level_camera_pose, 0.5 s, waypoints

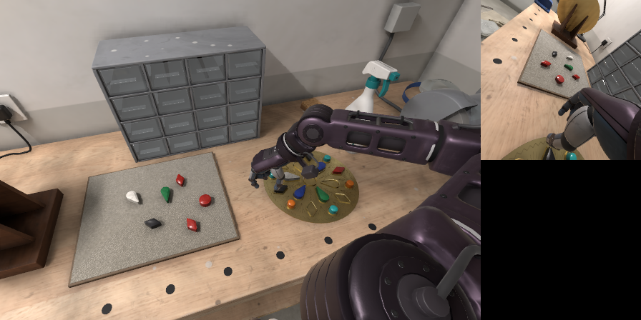R 62 458 353, 10 99 -2, -97 11 20, 22, tips 12 16 104, 13 63 105, 5 36 62, -8 34 55, -18 33 50. Base. Head -43 46. Camera 1407, 0 72 69, 100 0 0
R515614338510599498403511520022t500500500i500500500m500500500r500500500l500500500 B500500500 E500500

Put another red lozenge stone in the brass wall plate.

R473619320500600500402500478022m500500499 E501500
